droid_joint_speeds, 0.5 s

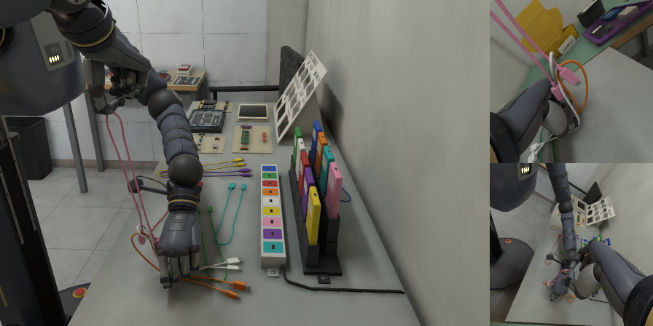R joints 79 87 -65 135 122 -70 -29, 311 -227 1076, -8 2 -100, 21 98 0, 0, tips 17 38 107, 19 51 108, 6 46 62, -10 43 56, -22 42 51. L joints 41 -2 -81 72 60 -36 -26, 380 -240 742, 1 -23 -97, -4 97 -23, 4, tips 17 -33 106, 18 -61 108, 6 -43 74, -10 -40 66, -22 -39 60. Torso joints 705. Base. Camera 536 -781 1265, -3 90 -44, 100 4 1

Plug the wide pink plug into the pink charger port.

[0.12, -0.02, 0.15, -0.06, 0.16, -0.19, 0.08, 1.00, 0.003, 0.013, -0.006, 0.003, -0.011, -0.007, 0.000, 0.000, 0.000, 0.000, 0.000, 0.000, 0.000, 0.000, 0.000, 0.00, 0.00, 0.00, 0.01, 0.00, 0.00, 0.00, 0.93, 0.001, 0.002, 0.001, 0.000, 0.000, 0.000, 0.000, 0.000, 0.000, 0.000, 0.000, 0.000, 0.000, 0.000, 0.000, 0.000, 0.000, 0.000, 0.000]
